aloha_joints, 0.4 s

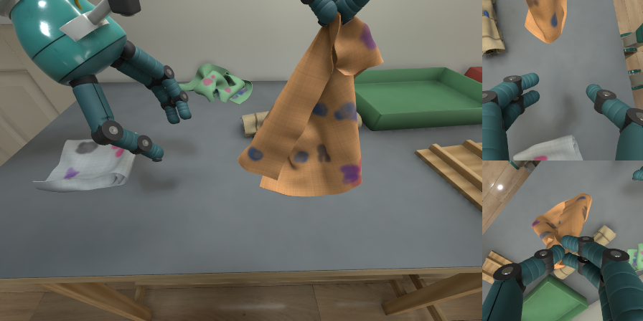R joints 125 50 -110 108 118 -64 19, 406 -87 239, 0 0 -100, 64 77 0, 0, tips 0 -6 142, 12 6 145, -12 6 145. L joints 80 65 -85 114 -81 47 -133, 399 98 112, -1 -48 -88, -98 18 -8, 55, tips 0 37 146, 12 -35 147, -12 -35 147. Torso joints 485. Base. Head 0 45. Camera 190 0 264, 71 0 -71, 0 -100 0
[1.399, 1.131, -1.475, 1.982, -1.408, 0.824, -2.322, 0.44, 0.000, 0.037, 0.146, 0.012, -0.035, 0.147, -0.012, -0.035, 0.147, 2.187, 0.879, -1.915, 1.887, 2.053, -1.114, 0.328, 0.00, 0.000, -0.006, 0.142, 0.012, 0.006, 0.145, -0.012, 0.006, 0.145, 0.485, 0.000, 0.000, 0.000, 0.000, 0.785]

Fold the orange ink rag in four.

[1.303, 1.211, -1.415, 1.958, -1.260, 0.752, -2.419, 0.44, 0.000, 0.037, 0.146, 0.012, -0.036, 0.147, -0.012, -0.036, 0.147, 2.238, 0.846, -1.886, 1.805, 2.139, -1.182, 0.336, 0.00, 0.000, 0.007, 0.135, 0.012, -0.006, 0.139, -0.012, -0.006, 0.139, 0.486, 0.000, 0.000, 0.000, 0.000, 0.785]
